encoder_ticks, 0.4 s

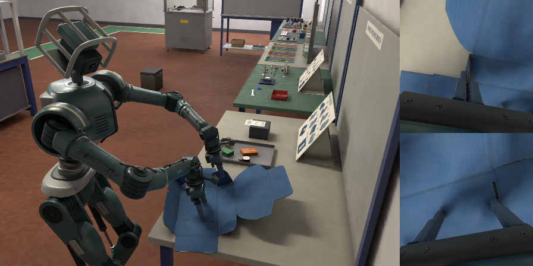R joints 67 19 -93 82 56 -72 68, 512 -48 17, 25 1 -97, 4 -100 0, 95. L joints 72 28 -87 81 59 -72 62, 575 136 71, 32 3 -95, 8 -100 0, 3. Torso joints 429. Base. Camera 631 -1226 903, -10 90 -42, 99 12 1
2814,2261,993,2986,2683,1232,2821,95,2865,2365,1053,2966,2715,1223,2750,3,429,0,0,2048

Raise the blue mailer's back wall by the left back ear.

2800,2258,987,2969,2669,1255,2825,87,2830,2411,1038,3092,2657,1223,2829,3,428,0,0,2048
